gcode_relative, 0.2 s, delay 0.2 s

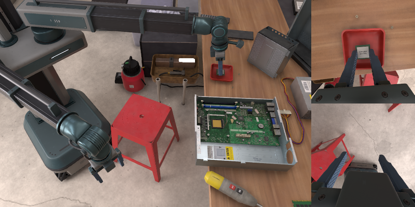R 748 28 776, 0 0 -100, 0 -100 0, 80. L 681 691 780, 14 13 -98, 67 -75 0, 28. Camera 1094 -10 1574, -47 35 -81, 64 77 -4

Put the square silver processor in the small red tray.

T1 G91 G1 X-0.1 Y-0.5 Z-2.6
T2 G91 G1 X0.5 Y-0.2 Z-2.4 A0.0 B0.0 C0.0 S26.5
